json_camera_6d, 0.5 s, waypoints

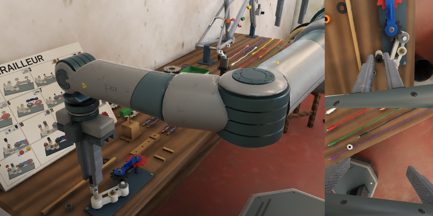R 606 -410 1466, 0 89 46, 93 -17 33, 128. L -166 161 725, 0 89 46, 85 24 -46, 22. Base. Camera 1323, 0 -89 -46
{"right": {"position": [0.606, -0.410, 1.466], "rotation": [-0.373, -0.430, 0.822, 0.928, -0.171, 0.331], "gripper": 0.128}, "left": {"position": [-0.166, 0.161, 0.725], "rotation": [0.522, -0.395, 0.756, 0.853, 0.240, -0.463], "gripper": 0.022}, "base": [0.000, 0.000, 0.000]}

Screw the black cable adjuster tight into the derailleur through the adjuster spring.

{"right": {"position": [0.606, -0.410, 1.466], "rotation": [-0.373, -0.430, 0.822, 0.928, -0.171, 0.331], "gripper": 0.128}, "left": {"position": [-0.166, 0.161, 0.725], "rotation": [-0.659, -0.348, 0.667, 0.752, -0.305, 0.584], "gripper": 0.022}, "base": [0.000, 0.000, 0.000]}
